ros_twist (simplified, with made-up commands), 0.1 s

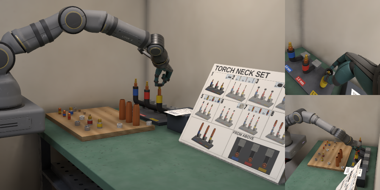R 681 2 165, -4 43 -90, 99 14 2, 12, tips 14 22 104, 13 55 105, 6 37 56. Base. Camera -169 -1265 396, 51 84 -18, 86 -52 1

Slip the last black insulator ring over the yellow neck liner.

twist: {linear: {x: 0.000, y: -0.003, z: -0.022}, angular: {x: 0.00, y: 0.00, z: 0.00}}
gripper: {position: 0.000}
thumb: {thumb_x: 0.000, thumb_y: 0.000, thumb_z: 0.000}
index: {index_x: 0.000, index_y: 0.000, index_z: 0.000}
middle: {middle_x: 0.000, middle_y: 0.000, middle_z: 0.000}
cmd_vel: {linear: {x: 0.000, y: 0.000}, angular: {z: 0.00}}
